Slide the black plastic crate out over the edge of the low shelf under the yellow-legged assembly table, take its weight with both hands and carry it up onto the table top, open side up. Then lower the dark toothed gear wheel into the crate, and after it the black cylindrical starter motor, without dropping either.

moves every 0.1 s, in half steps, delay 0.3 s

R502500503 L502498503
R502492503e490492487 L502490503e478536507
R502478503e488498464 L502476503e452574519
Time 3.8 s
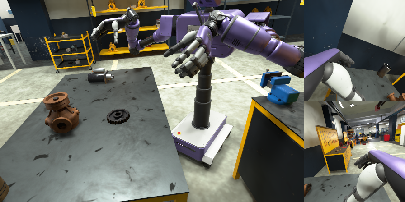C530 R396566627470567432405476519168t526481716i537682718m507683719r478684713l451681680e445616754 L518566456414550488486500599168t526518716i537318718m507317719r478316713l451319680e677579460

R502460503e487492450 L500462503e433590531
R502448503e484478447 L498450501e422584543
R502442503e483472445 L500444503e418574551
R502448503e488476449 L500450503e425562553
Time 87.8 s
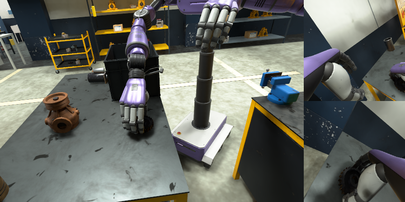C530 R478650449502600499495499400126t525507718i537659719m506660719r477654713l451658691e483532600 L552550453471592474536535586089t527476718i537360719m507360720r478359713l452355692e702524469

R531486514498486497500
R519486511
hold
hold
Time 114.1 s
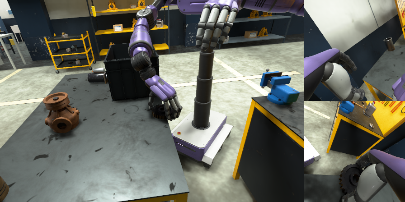C530 R504653479486599505591515461133t527506718i536666720m507665719r478654713l453649693e489531596 L553550453471592474536535586089t527476718i537360719m507360720r478359713l452355692e702524469

Rr500497500
Rt501527499i500485501m500490500r500496500l500498501
Ri500484501
Rr500496500
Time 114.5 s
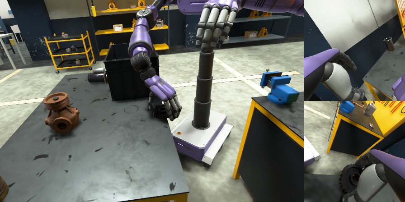C530 R504653479486599505591515461127t526510718i537663720m507663719r478658713l452663689e488531596 L553550453471592474536535586089t527476718i537360719m507360720r478359713l452355692e702524469

Ri500486501r500498500
Rt501528499r500501500
R512488509
R512486509
R512482509
R509478508i499486501r500499500
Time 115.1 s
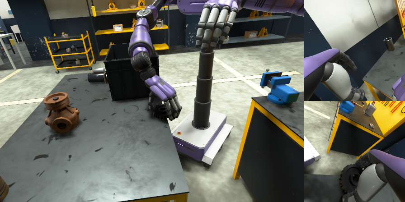C530 R504653479486599505591515461127t526509718i537662720m507662719r478657713l452661689e489531596 L553550453471592474536535586089t527476718i537360719m507360720r478359713l452355692e702524469

R506474508498500501500
R503470508
R501466504
R498464504
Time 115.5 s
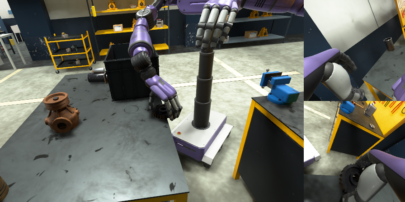C530 R505653480485599505591516461127t526510718i537663720m506663720r478656713l452661689e487531596 L553550453471592474536535586089t527476718i537360719m507360720r478359713l452355692e702524469

R499468506497502500500
R502460506
R502462506
R504466505
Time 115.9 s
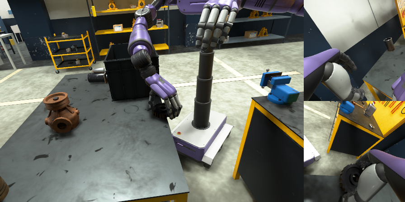C530 R504650480485599505591516461127t527510718i537664719m506663720r478656713l452661689e484529597 L553550453471592474536535586089t527476718i537360719m507360720r478359713l452355692e702524469

hold
R502482503
hold
hold
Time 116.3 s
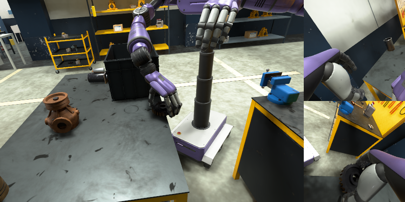C530 R504648480485599505591515461127t527510718i537664719m506663720r478656713l452661689e482528598 L553550453471592474536535586089t527476718i537360719m507360720r478359713l452355692e702524469

hold
hold
R506482508
R506480508
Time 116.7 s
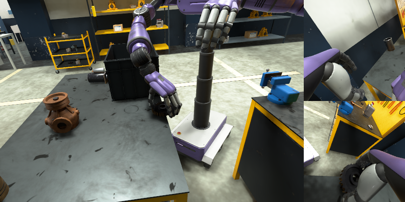C530 R504648479486599505591515461127t527510718i537664719m506663720r478656713l452661689e483528598 L553550453471592474536535586089t527476718i537360719m507360720r478359713l452355692e702524469

R506480508
hold
hold
R504478505499500498500
